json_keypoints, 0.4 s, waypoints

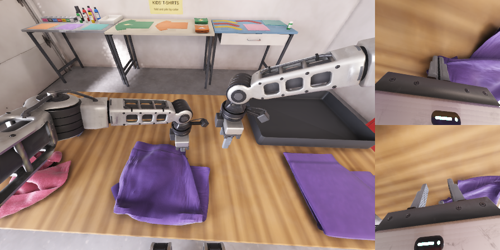R 420 -133 112, 0 0 -100, -100 3 0, 49. L 441 20 16, 0 -1 -100, -100 -4 0, 2. Base. Head 0 48. Camera 118 0 520, 67 0 -74, 0 -100 0
{"right": {"points": [419.6, -132.2, 231.8, 454.3, -133.7, 111.9, 385.3, -131.8, 111.8]}, "left": {"points": [440.2, 20.3, 136.2, 429.8, 19.2, 16.2, 451.7, 20.1, 16.3]}, "base": [0.0, 0.0, 0.000], "head": [0.001, 0.839]}

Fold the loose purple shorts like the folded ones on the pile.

{"right": {"points": [419.9, -131.4, 231.8, 454.9, -132.7, 111.9, 385.9, -131.7, 111.6]}, "left": {"points": [435.6, 24.4, 151.2, 425.0, 24.3, 31.2, 446.4, 24.9, 31.2]}, "base": [0.3, 0.0, 0.000], "head": [0.003, 0.836]}
